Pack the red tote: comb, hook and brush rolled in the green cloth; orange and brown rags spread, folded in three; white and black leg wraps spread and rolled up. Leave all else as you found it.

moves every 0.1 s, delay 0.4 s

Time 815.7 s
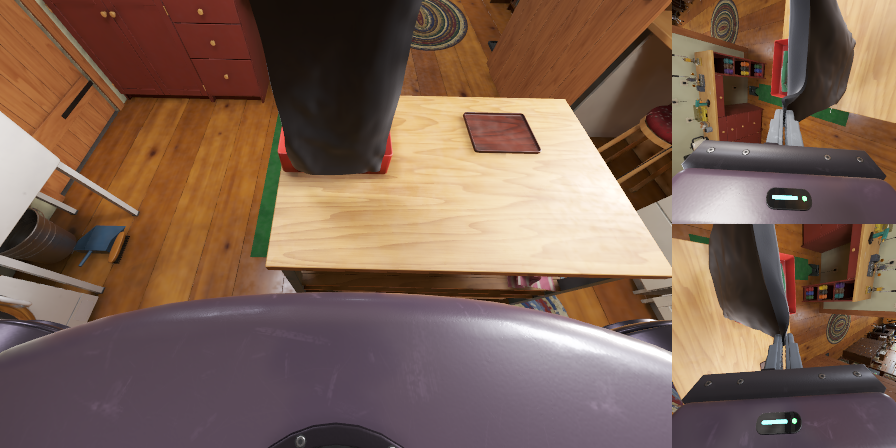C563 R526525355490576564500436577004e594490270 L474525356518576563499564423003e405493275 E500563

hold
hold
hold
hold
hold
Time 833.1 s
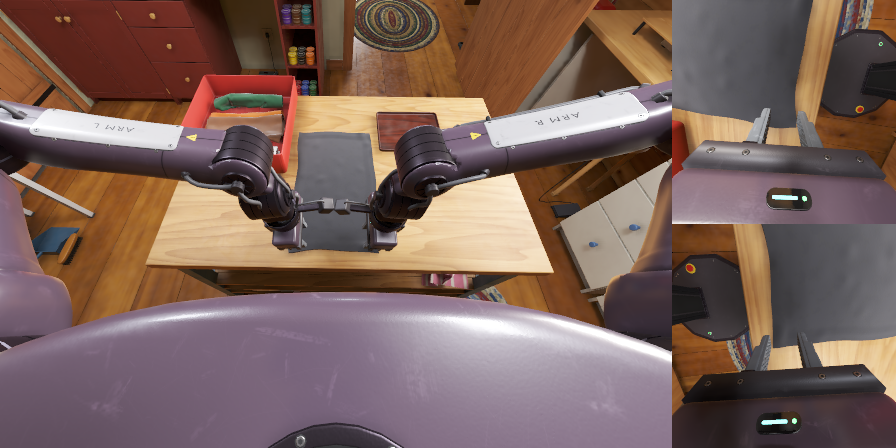C563 R515638313486598512500488599038e593541308 L478638314514598513500513401038e398547307 E500563

R499512501 L500512501
R500509501 L500509502
R500509500 L500509502
R500509501 L500509501
R500509502 L500508501
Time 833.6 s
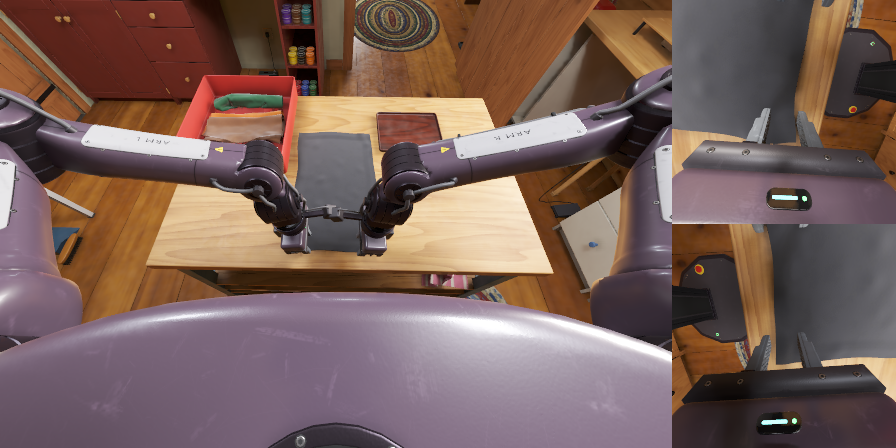C563 R513648312486599505500495600038e589548310 L479649314514599506500506400038e401553309 E500563

L500506501
R500503501500500500495 L500506501499500500494
hold
R500502500499500500494 L500506500500500500500
hold
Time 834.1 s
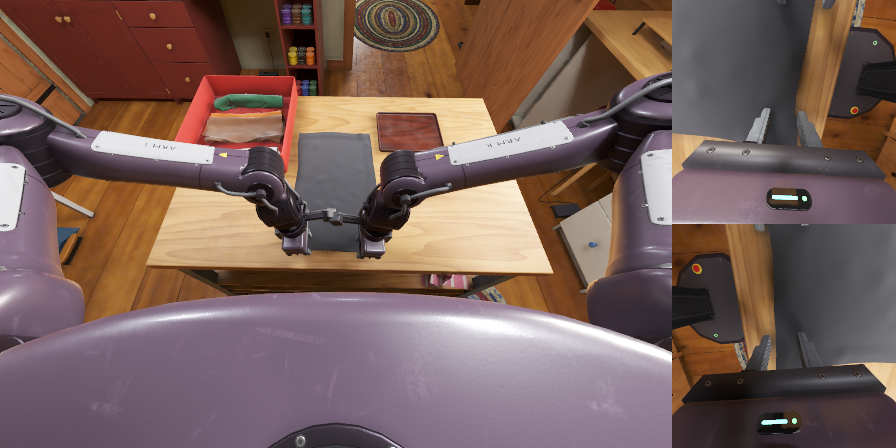C563 R513652312486599506500494600038e589550311 L479651315514599506500506400038e402554309 E500563

R500502500 L500505500501500500494
R500502500500500500494
R500502500 L499505500500500500494
R500502500500500500494
R500502500 L499505500500500500494
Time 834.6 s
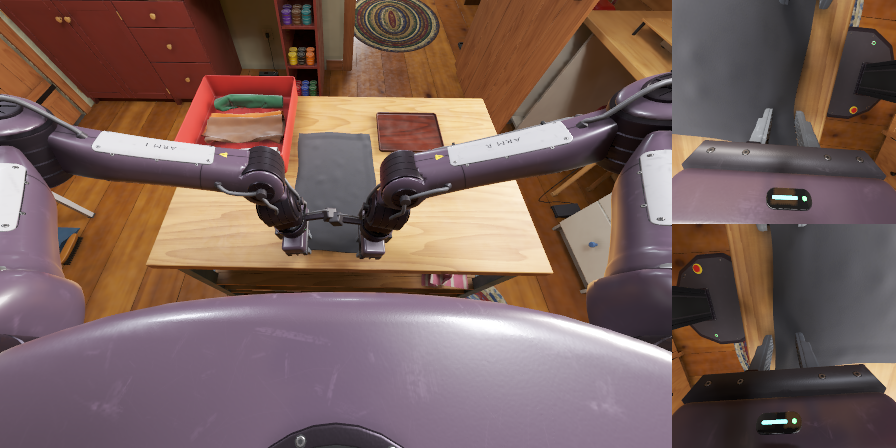C563 R513651312486599505500495600032e589550311 L479651314514599506500506400026e402554310 E500563

R500503500499500500494
R500503500 L499505500500500500495
R500503500500500499495
R500503500 L499505499500500500497
R500503500499500500497
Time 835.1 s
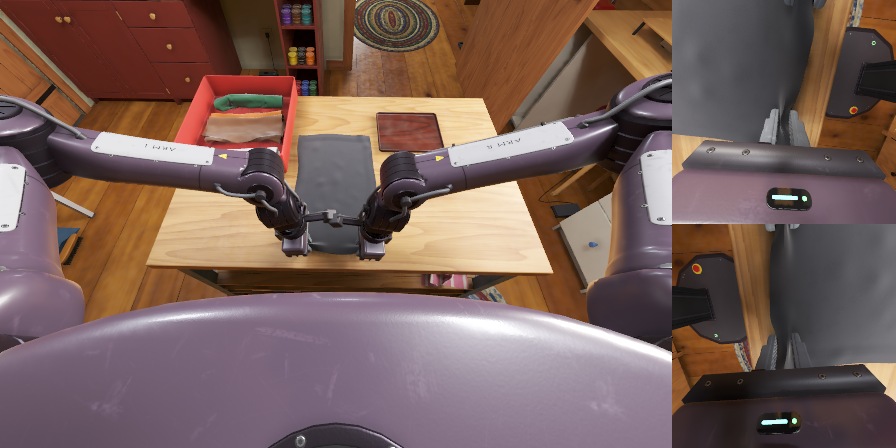C563 R513651311485599506500494600015e589550311 L479651314514599506500506400010e401554309 E500563

R500503499 L499505499499500501497
R501503499499500500497
L499505499
R500503500
hold
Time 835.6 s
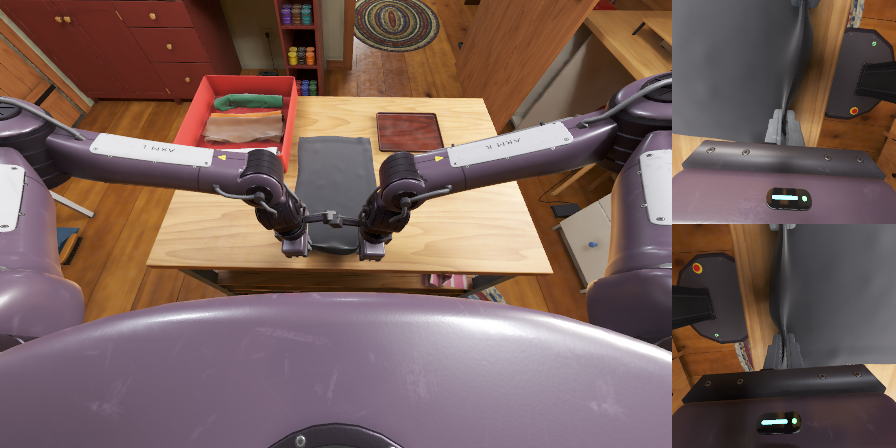C563 R513651311486599506500494600006e589550311 L479651313514599506500506400004e401554309 E500563

R500503500500500500500 L499505499499500500504
R500503500500500500504
hold
hold
hold
hold
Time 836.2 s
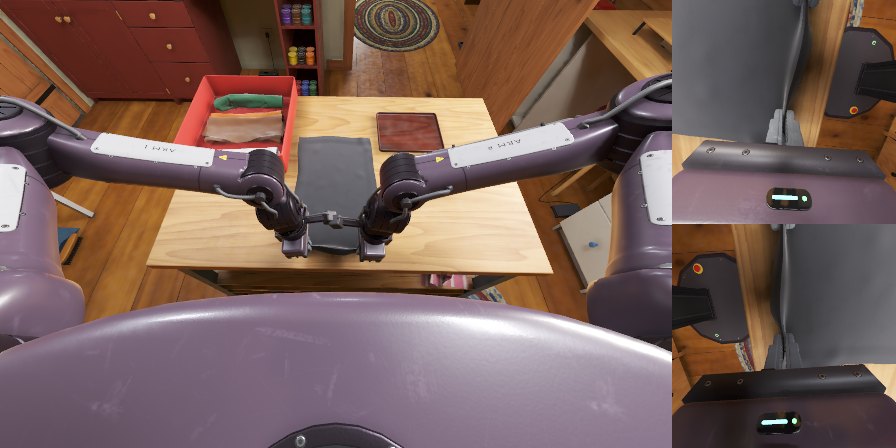C563 R513651310486599506501494600005e589550311 L479651313514599506500506400004e401554309 E500563

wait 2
R500494499496500500505e500491500 L499496498496500500505
R500486498492500500500 L499488497493500500500
R500487502490500500500 L500487502490500500500
R500492505487500500500 L500491505487500501500e504490503
R500493507486500500500 L501493507486500500500e505492505
R500493508486500500500 L500494508486500500500e504494504
R500495508487500500500 L500496507486500500500
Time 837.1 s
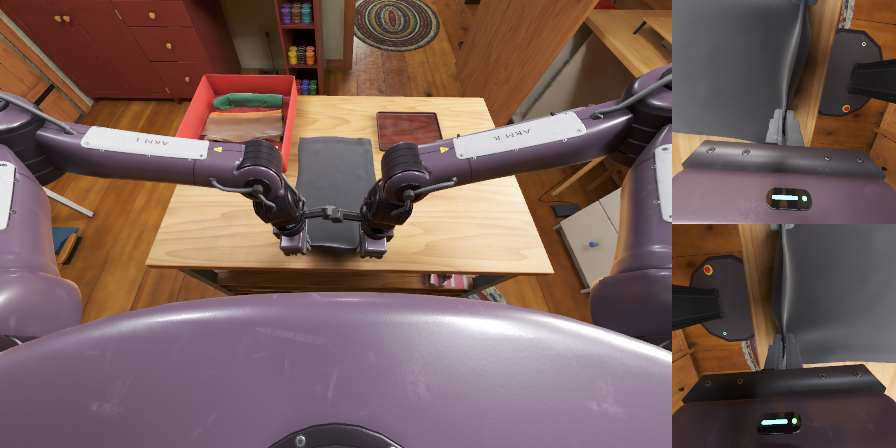C563 R513646310486599497501503600005e590546310 L479646312514599497499497400004e401552309 E500563

R499498508487499500500 L500498508487500500500
R500499509487499500500 L500499509488500500500
R500500510488500499500 L500500509488500500500
R500500510488500499500 L500500509487500500500e513495507
R500500509487500500500 L500500510487500500500e517491507
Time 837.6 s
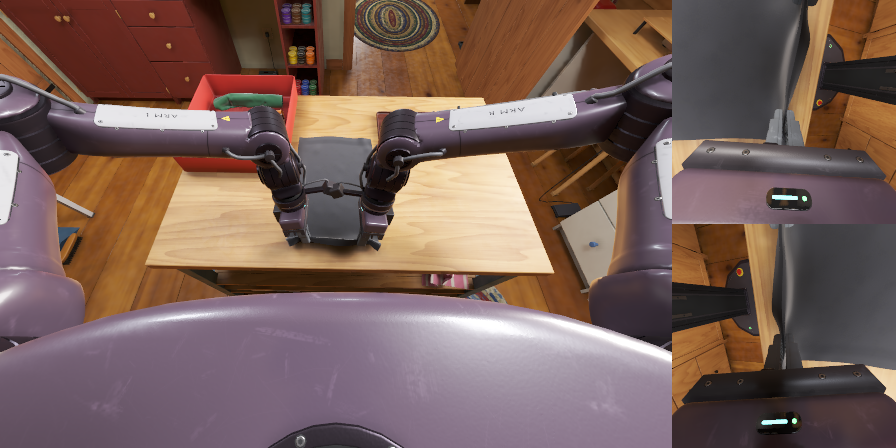C563 R513642313485595472500529596005e586546312 L479643315514595472500472404004e406550312 E500563

R500502511487500500500 L500501512487500500500e520492508
R501505514487500500500 L500504514487500500500e524495509
R500507515486500500500 L500507515486500500500e531497510
R500507515486500499500e466501507 L500507515487500500500e535497508
R500508513489500499500e468499505 L500508514489500500500e533500504
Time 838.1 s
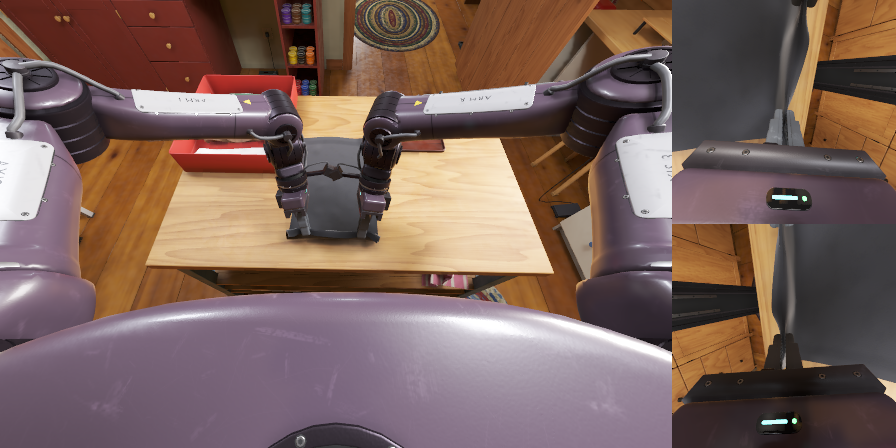C563 R513641318486586450500550586005e576548316 L479642320514586450500450414004e417549316 E500563

R500508511492500500500e476499502 L499508512492500500500e526503503
R501510509493500500500e478503501 L499510509493500501500e523506501
R500509510494500500500e479506501 L500509510494500501500
R500507508496500500500e490502500 L501507508496500500500
R500504505 L500504505
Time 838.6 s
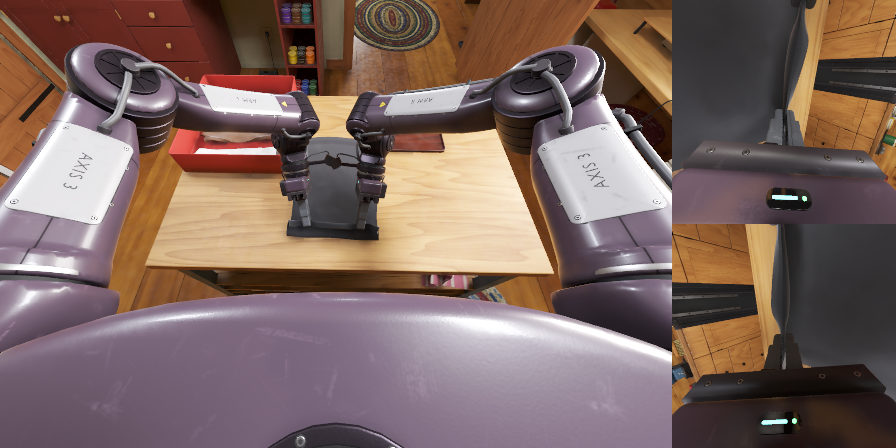C563 R513644324486573433500568573005e556550319 L479645327514573433500433426004e439550320 E500563

hold
hold
hold
hold
R500506505499500500506 L500506504499500500506
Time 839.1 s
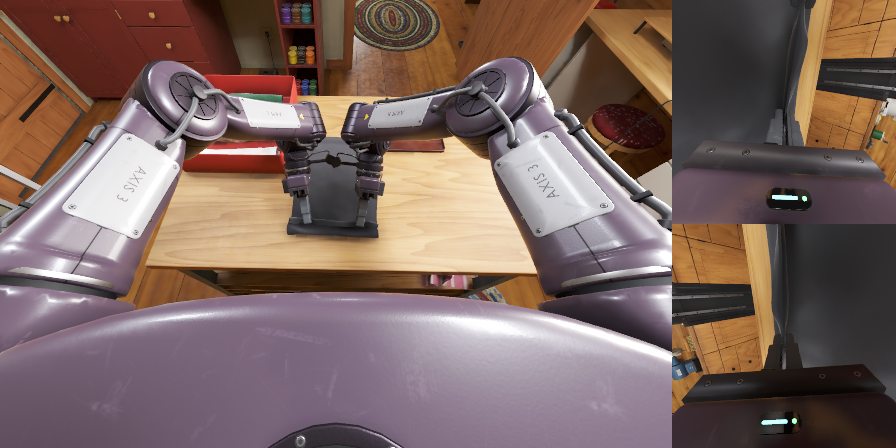C563 R513646326486569429500572570005e547552319 L479647329514569429500429430004e448553319 E500563

R500509505 L500509505
hold
R500504503500500500510 L500504504500500500510
R500503503500501500504 L500503503500500500504
R500502503500501500496 L500503503500500500496
hold
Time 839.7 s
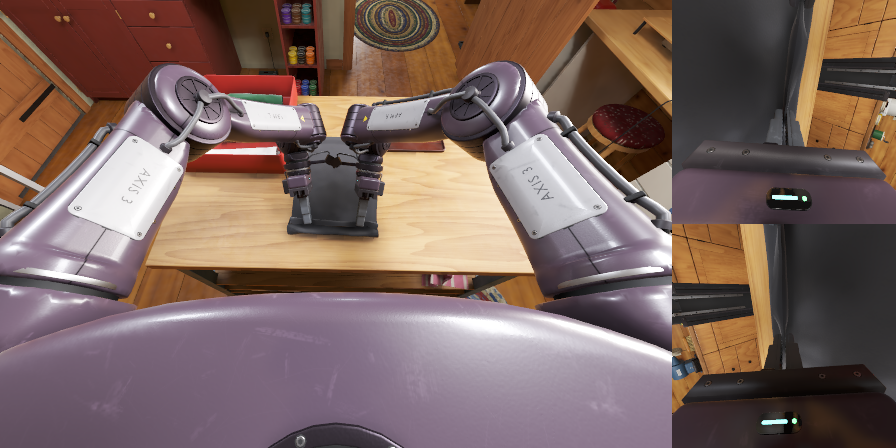C563 R513648327486569429500572569005e545554318 L479648329514569429500428430004e450554319 E500563

hold
R500503503499500500497
L500503503500499500497
hold
hold
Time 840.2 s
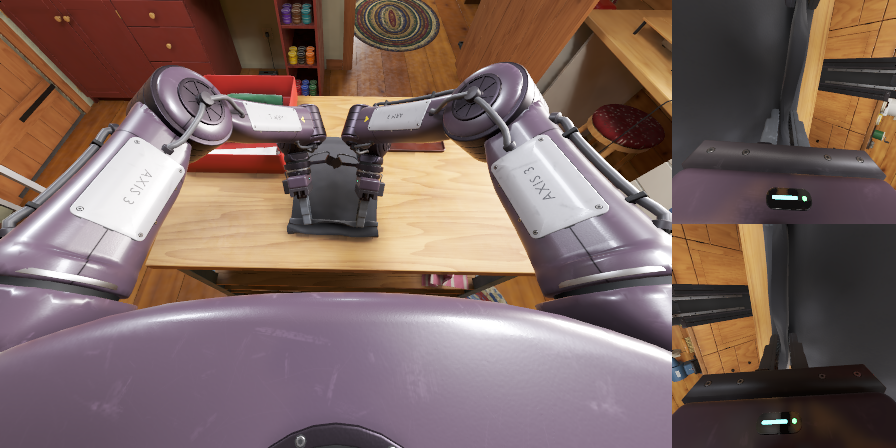C563 R513648327485569429500572570007e546554319 L479648329514569429500428430011e449554319 E500563

R500503503500500499504
hold
R499502503500500500504 L500503503499500500504
R499502502500500500510 L500503503499500500510
L500502503
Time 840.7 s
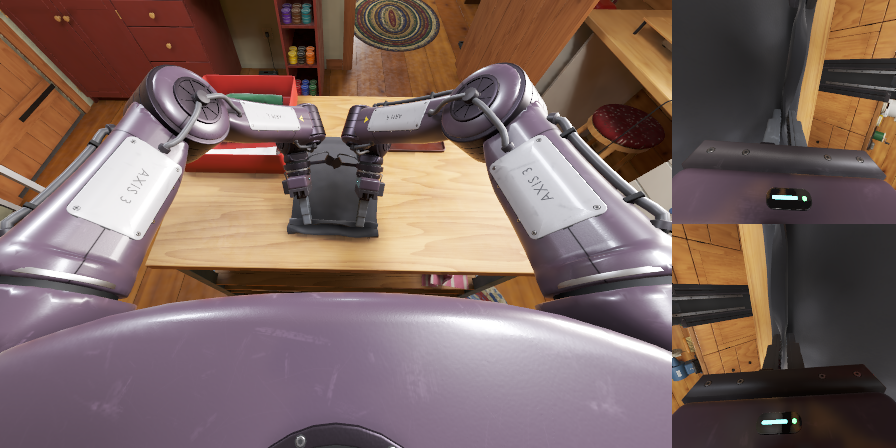C563 R513648327485569429500572569005e546554319 L479648329514569430500429430005e449554319 E500563

R501502503499500500500 L500502503
hold
hold
hold
hold
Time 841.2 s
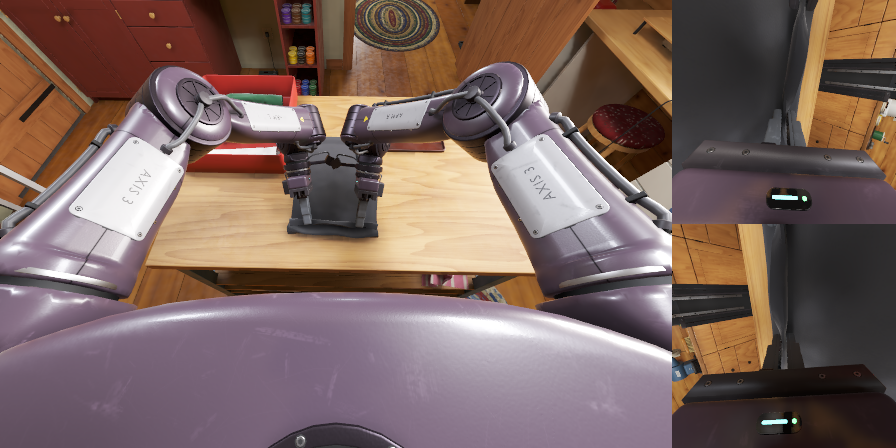C563 R513648327485569429500572570008e546553319 L479648329514569429500428430014e449554319 E500563

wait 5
R500503503500500500500
R500502506501500500500 L500502506502500501500
R500500509503500500503 L500501509503500501503
R500500510504500500500 L500500510503500500500
R500500510503500500500 L500500510503500500500
R500499509503500500500 L500500510504500500500
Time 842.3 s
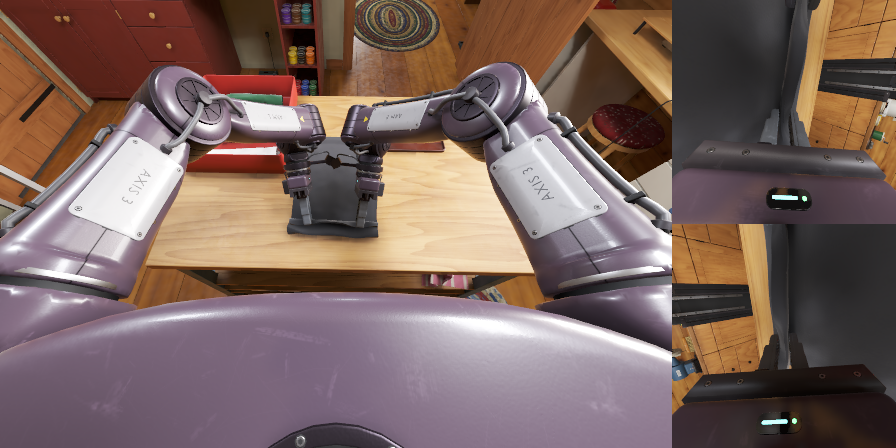C563 R513648327486569429500572570015e546553319 L479648329514569429500429430014e448554319 E500563

R500499509504500500505 L500499510504500500505
R500495510507500500500 L500495509507500500500
R500491511510500500505 L500491509510500500505
R500488511512500500500 L500487510512500500500
R500488510513500500503 L500488508512500500503
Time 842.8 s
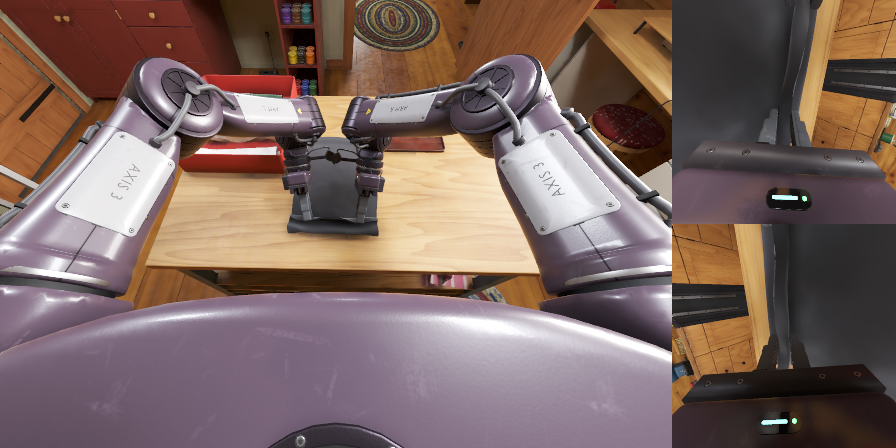C563 R513646330486574434500566575023e549551319 L479647333514574435500434425022e446551320 E500563

R500491505513500500500 L500492503513500500500
R500495498513500500503 L500495498514500500503
R500496495514500500500 L500495495514500500500
R500496495514500500503 L500496494514500500503
R500496496514501500500 L501496494514500500500
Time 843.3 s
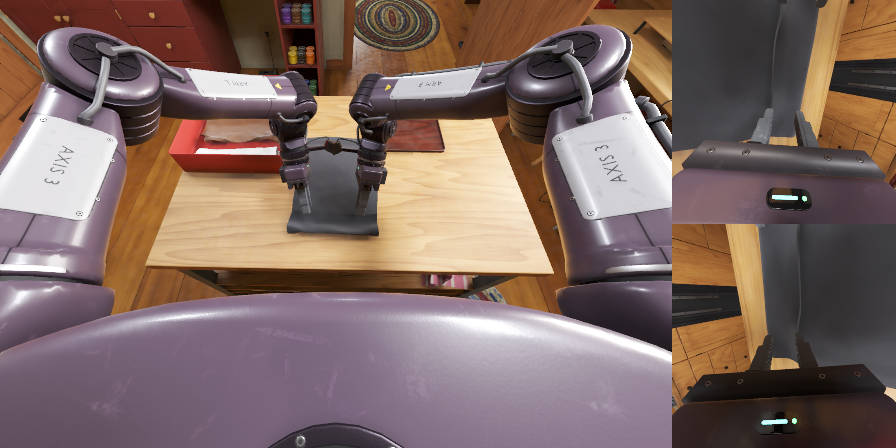C563 R514640335486586452500549587031e565543318 L479640336514586451500451413030e428543319 E500563

R500496496514500500503 L500496495513500500503
R500495496514500500500 L500495495513500500500
R500496495513500500500 L500496494514500500500
R500499493513500500500 L500500493513500500500
R500503493513500500500 L500503493513500500500
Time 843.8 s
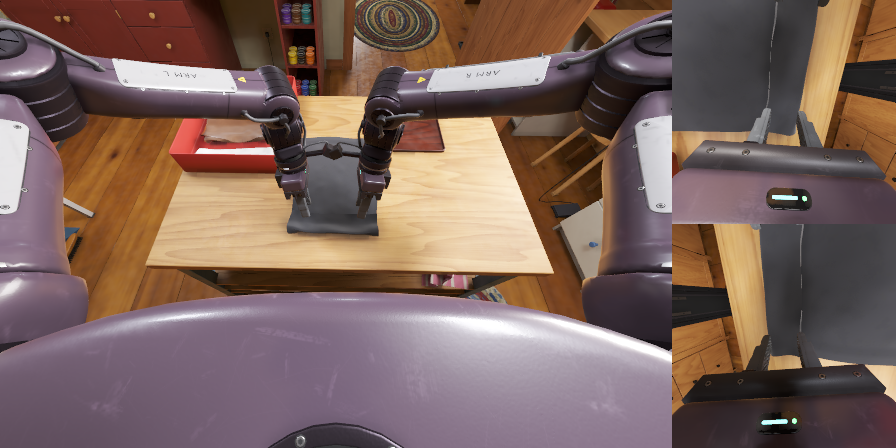C563 R513636332486596477501524597040e580538313 L479637333514596477500477403040e412539314 E500563

R500505493512500500500 L501504493513500500500
R500504492512500500500e508494495 L500504492512500501500
R500504492513500500500e506494496 L500504492512500500500
R500504492513500500503e502496498 L500504493513500500503
R500504492513500500500 L500504492513500500500
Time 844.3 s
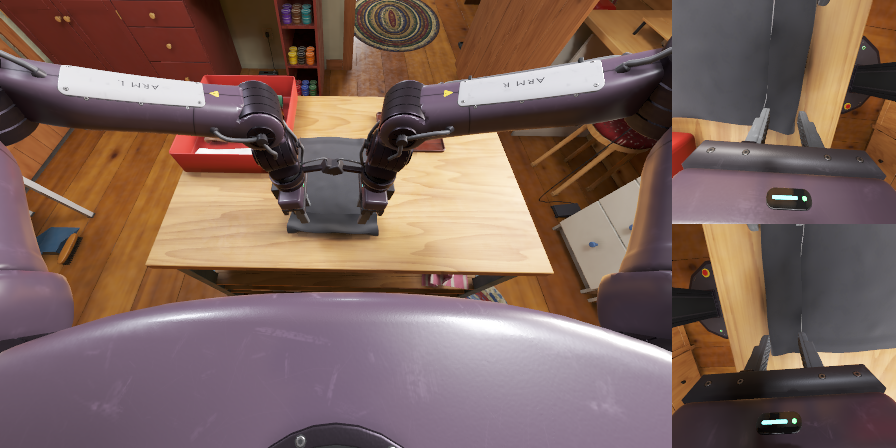C563 R513635328486599502501498600040e588537310 L479635329514599503500503400039e404538310 E500563

R500503493512500500500 L501503493512500500500e503496501
R500503496507500500500 L500503496507500500500
hold
hold
hold
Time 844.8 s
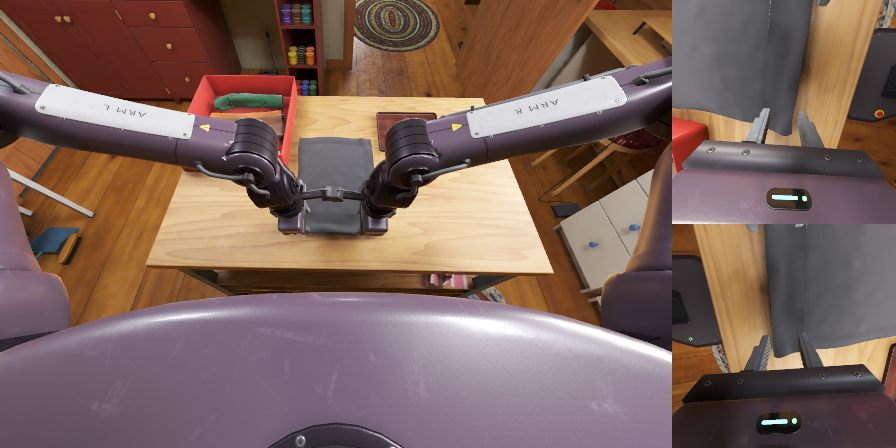C563 R513636323486595527501473596043e588536310 L479636324514595527500527404042e403538309 E500563

hold
hold
R500509502495500500497 L500509504496500500497
R500517503491500500496 L500517507491500500496
R500520504490500500500 L500520508489500500500
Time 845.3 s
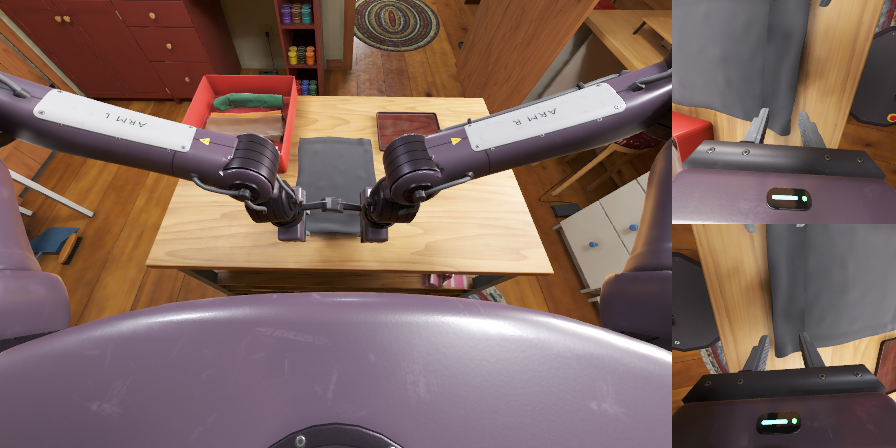C563 R513636322486594531501469595043e588536310 L479637323514594531500531405042e403537309 E500563

R500519504490500500500 L501519507490500500500
R500516503494500500500 L500516505494500500500
R500512502 L500512503
R500510502 L500510502
R500510503 L500510503
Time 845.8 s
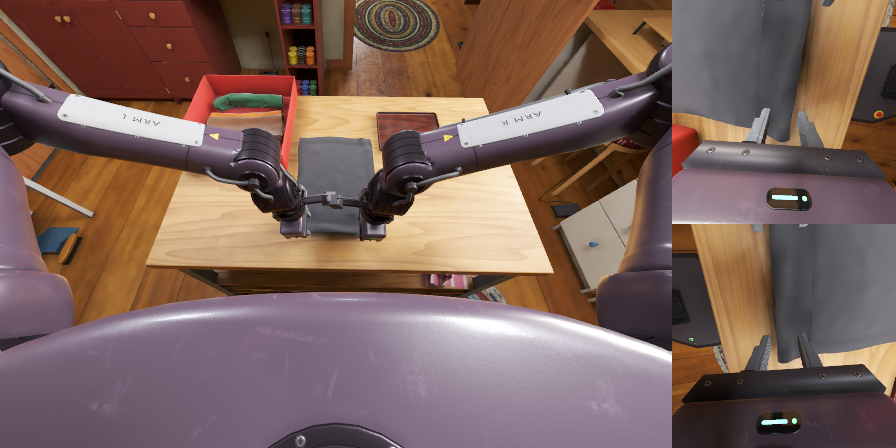C563 R513643323486598517501483599039e587541310 L479644325514598517500517402038e404541310 E500563

R500511503 L500511504
R500510503 L500510504
R500507503 L500507503
R500503502500500500496 L500503501500500500496
R500502500e499495500
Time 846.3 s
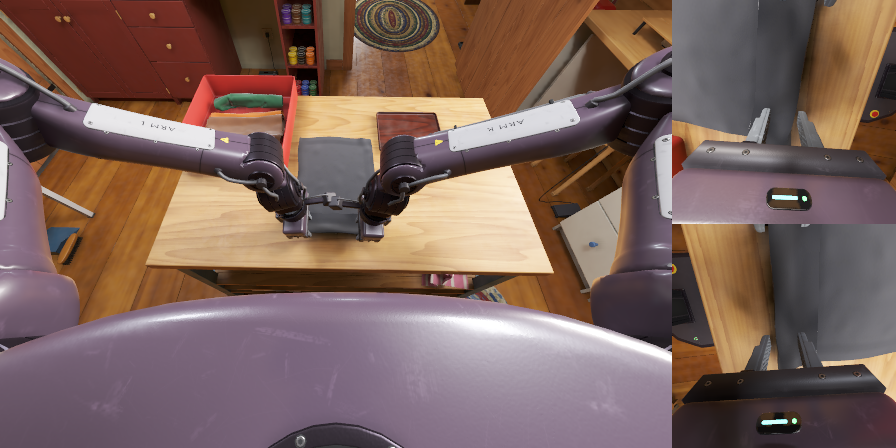C563 R513649324486598516501484599039e586544312 L479649327514598515500516401038e405545311 E500563

L500502500
R500502499 L500502500
R500502499499500500496 L501503499500500500496
R500502499
R500502500500500500496 L500502499499500500496
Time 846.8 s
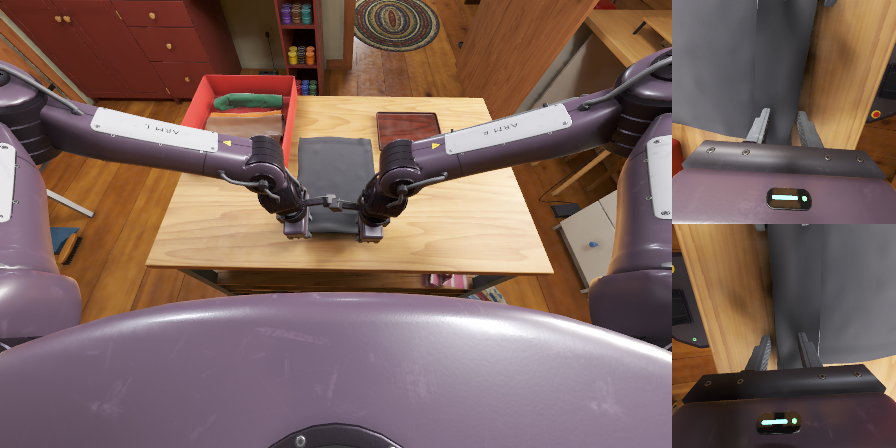C563 R513650324486598516501484599035e586544312 L479650327514598516500516401035e405546311 E500563

R500502499 L500502499
R501502499500500500496 L500503499500500500496
L500503499e500496500
R500502500499500500496 L500503499500500500496
R500503499 L500503499
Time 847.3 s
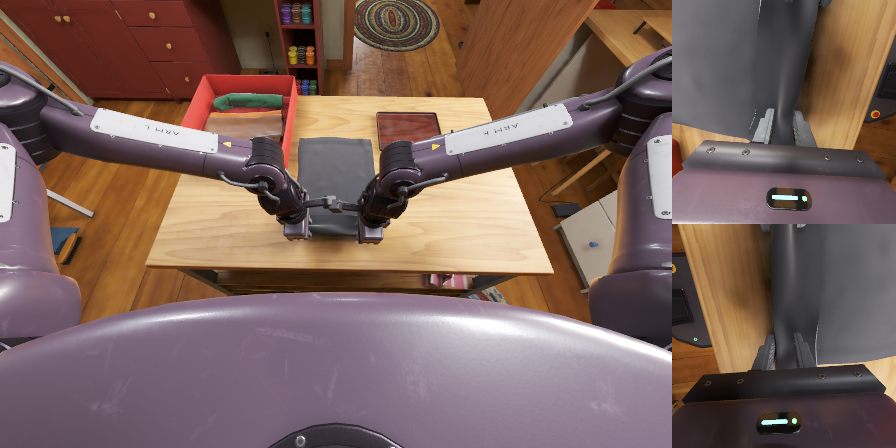C563 R513650323486598516501484599027e586544312 L479650326514598515500516401027e405546311 E500563

R500503499500500500496 L500503499499500500496
R500502500
R500502501500500500496 L500503500499500500496
hold
R500502502500500500497 L500503501500500500496
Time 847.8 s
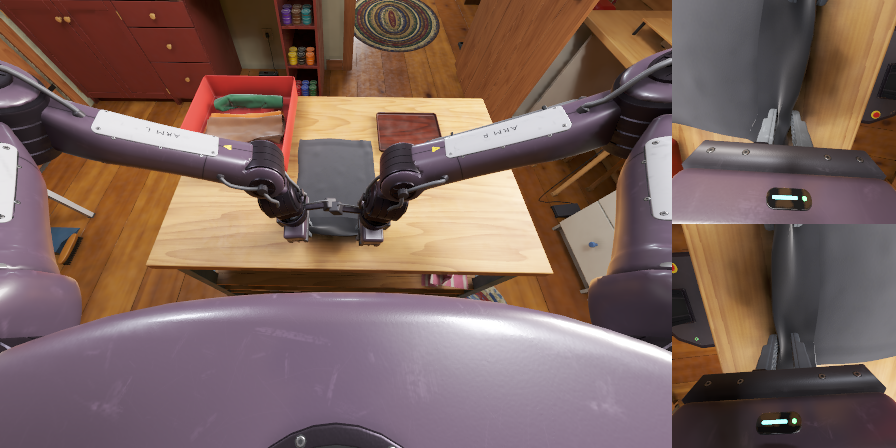C563 R513651322486598515501485599016e586545312 L479651325514598516500516401017e406546312 E500563

hold
R500502502499500500497
hold
R500503502500500500500 L500504501499500501496
hold
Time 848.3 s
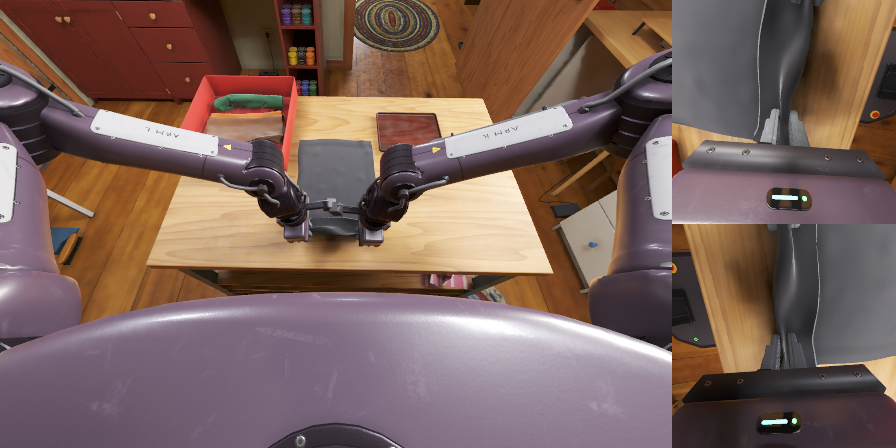C563 R513651322486598516501484599011e586545312 L479651325514598516500516401014e406546312 E500563

R500503501500500500497
R500503500500500500506 L500503500500500500500
R500502495501500500506 L500502494501500500500
R500501488502500500500 L500500486503500500500
R501500484503500500500 L500499483504500500497
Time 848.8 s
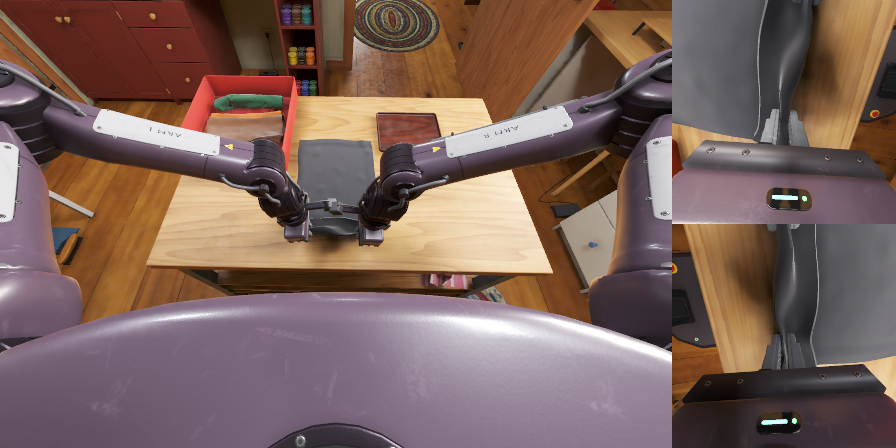C563 R513650322486598516501484599007e586545312 L479651325514598516500516401013e406546312 E500563

R501499484503500500500 L500498483503500500497
R500498485504500500500 L500498483503500500497
R500498486502500500506 L500498484e502497501
R500496489496500500500 L500497488496500500497e500492499
R500494493490500499500 L500495492490500500497
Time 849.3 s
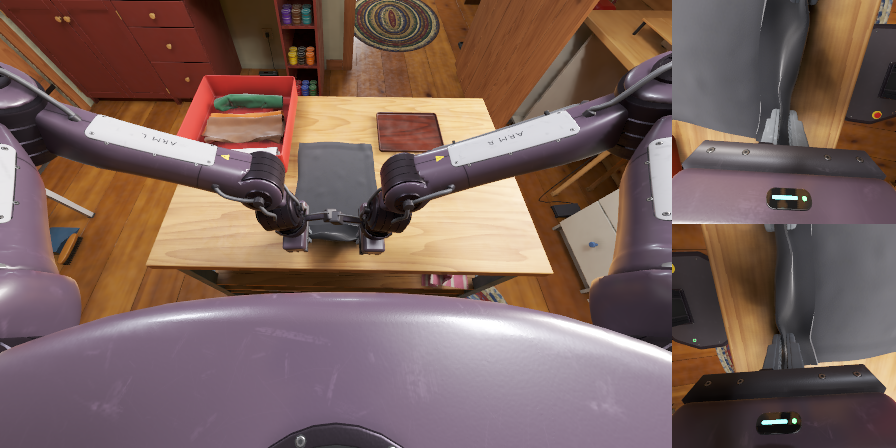C563 R513649316486597520501479598006e587545311 L479650318514597521500521402012e405546311 E500563

R500495498487500499506 L500494498488500500500
R500496502487500500500 L500495502487500500497
R500495504487500500500e502491498 L500495504487500500500
R500494504488500500500 L500494504487500500500
R500494504488500500500 L500494504488500500500
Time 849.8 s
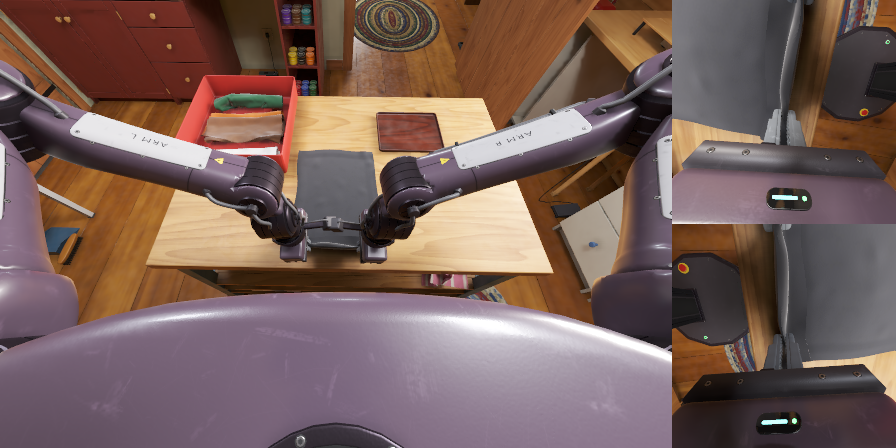C563 R513646310486599509501492600005e588543311 L479646312514599509500509400005e404543311 E500563

R500495504487500500500 L500495505488500500500
R500497506487500500500 L500497507487500500506
R500498508486499500500 L500498508486500500500
R500499509486499500500 L500499509486500500500
R500499509486500500500 L500498509486500500500
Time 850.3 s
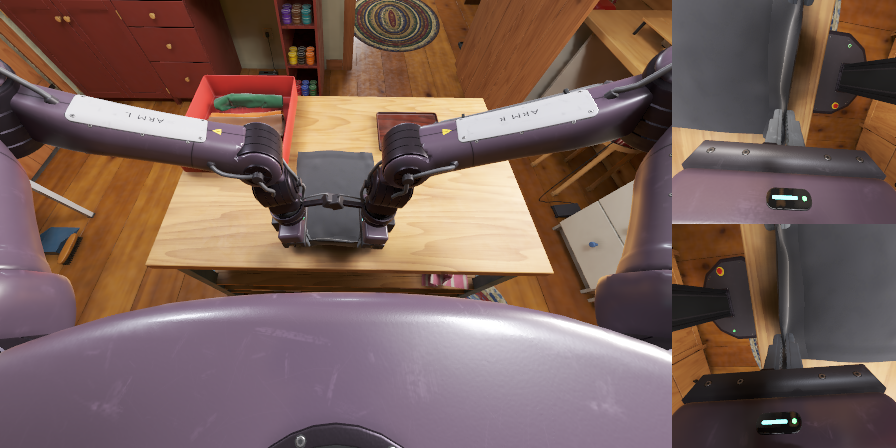C563 R513642312486598488501513599005e588541311 L479642313514598488500488401005e404542311 E500563

R501498509486500499500 L500498508486500500500
R500498509486500499500 L500499509486500500500
R500502511486500500500 L499502511485500501500e519500508
R501505513485500500500 L499505514484500500500e525501509
R501506514484500500500 L500506515484500500500e529505509
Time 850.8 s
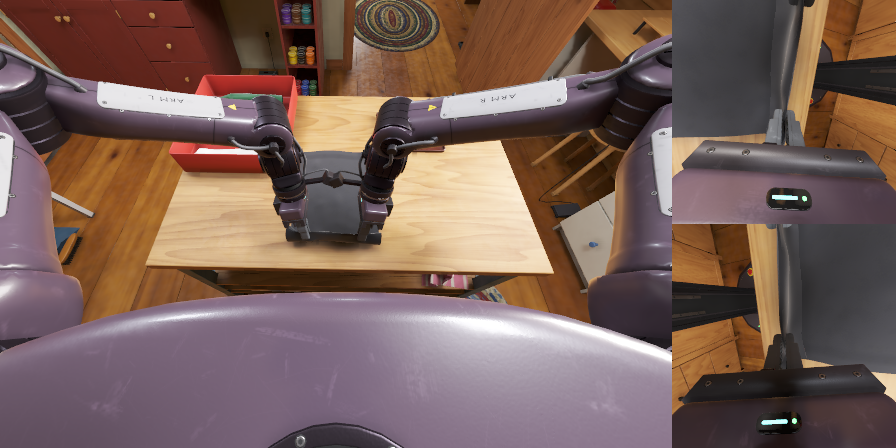C563 R513640316486592462500538593005e582542313 L479640317514592463500463407006e411543314 E500563

R500507515484500500500 L499506514485500500500
R500509513487500499500 L499509513488500500500
R500511511491500499500 L500512512491500500500
R500514510493500500500 L500514510493500501500
R500513510494500500500 L500513510494500501500
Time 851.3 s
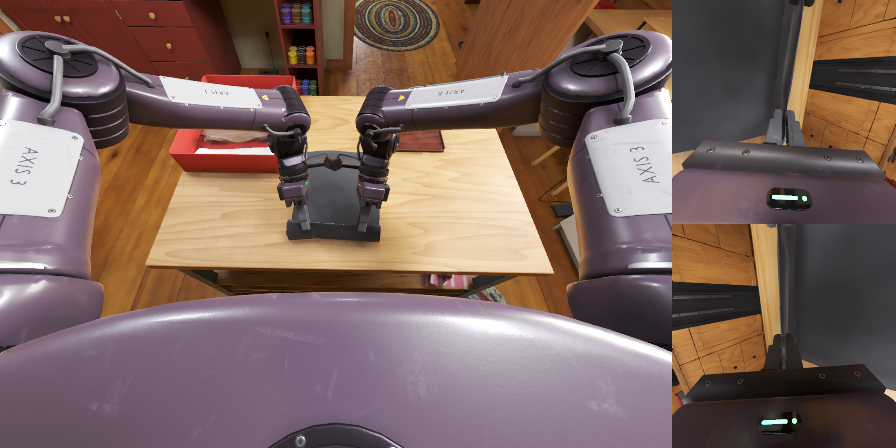C563 R513641322485576436500565576005e565547318 L479642324514576437500436423006e428546319 E500563

R500509508 L500509508496500500500
hold
hold
hold
R500502503499500500500
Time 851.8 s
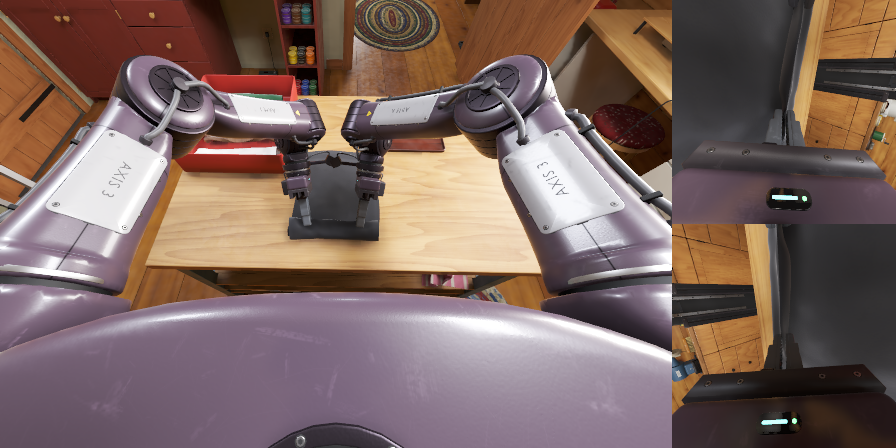C563 R513646326486569429500572570005e547552319 L479646327514569429500429430006e446553319 E500563

hold
R500502503
R501499504 L500501503
R501497506 L500499504
R500496506 L499499504
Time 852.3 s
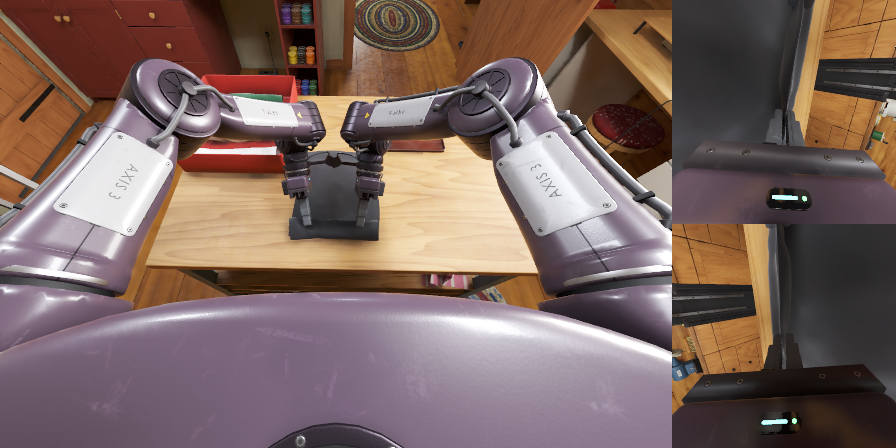C563 R513646326485569429500572570005e547552319 L479646327514569429500429430006e446553320 E500563

R500497505 L499500504
hold
hold
hold
R500505504 L500504504
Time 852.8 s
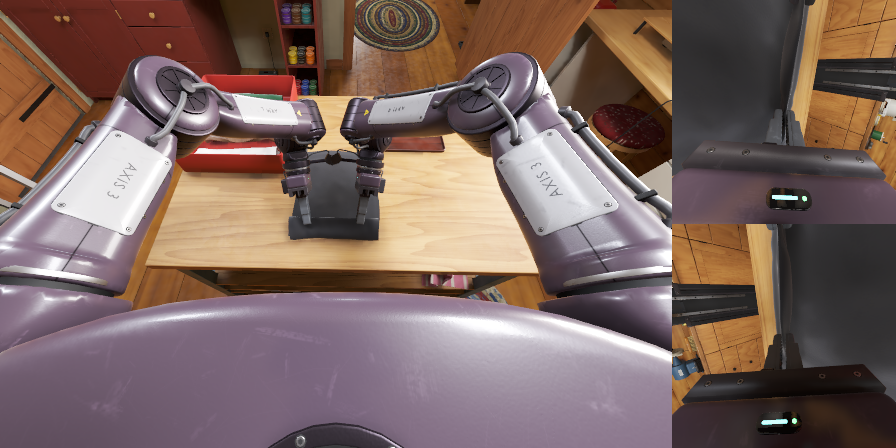C563 R513643327485569429500572570005e547551319 L479645328514569429500429430006e446552320 E500563

R500508505 L500506504
R500509505 L500507504
R500509505 L500507505
R500509505 L500507505
R500509504 L500507504
R500507504
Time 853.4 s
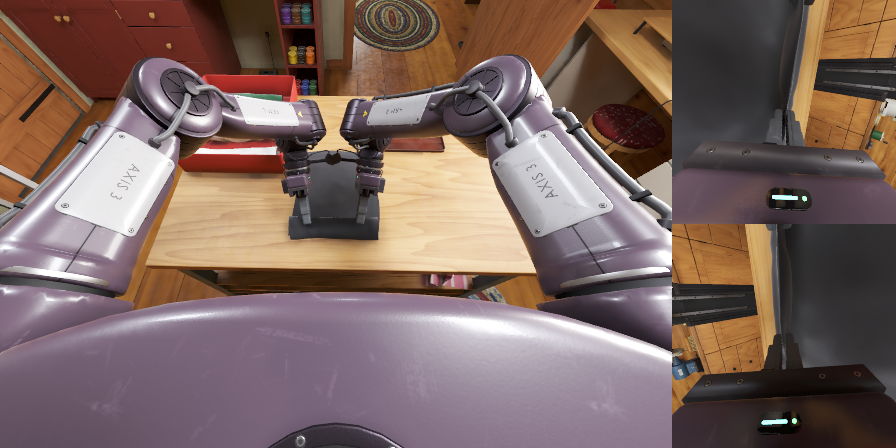C563 R513645328485569429500572569005e545552319 L479646328514569429500429430006e447553320 E500563

R500504504500500500510 L500504503500500500510
R500502503500500500504 L500503503500500500503
R500502502500500500510 L500502503499500500509
L500502503
R501502503
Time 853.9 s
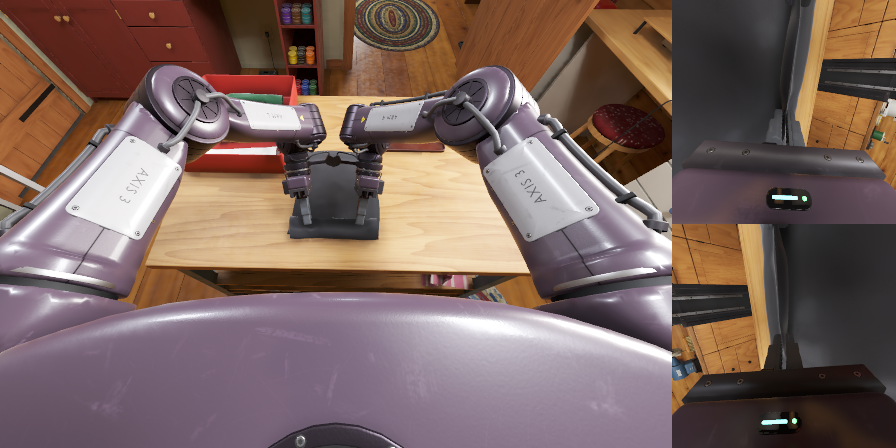C563 R513647328485569429500572570005e544554318 L479648329514569429500429430006e448554319 E500563

L500502502
hold
hold
L500503504
hold
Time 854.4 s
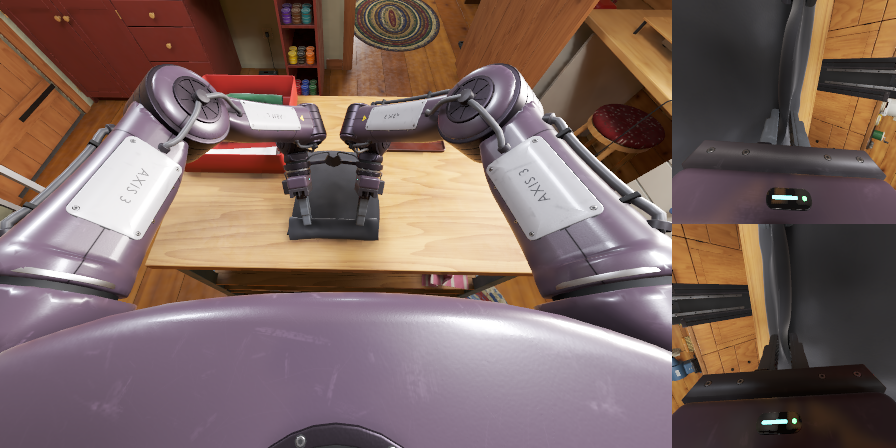C563 R513647328485569429500572570015e545554318 L479647328514569429500428430015e448554319 E500563

hold
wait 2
R500502506501500500500 L500501506501500500500
R500500509502500500503 L500500509503500500503
R500499510503500500500 L500500510504500501500
R499500510504500500500 L500500510503500501500
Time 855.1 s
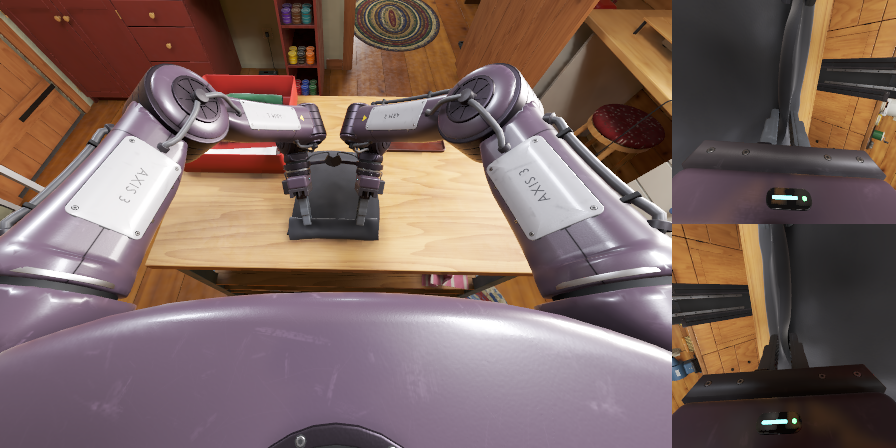C563 R513647328485569429500572570015e545554318 L479647328514569429500428430015e448554319 E500563

R500500510504500499500 L500500510503500500500
R500499510504501499505 L500499510504500500505
R500496509506501500500 L500495510507500500500
R500491510510500500505 L500491510510500500505
R500488511512499500500 L500488510512500500500e458476497
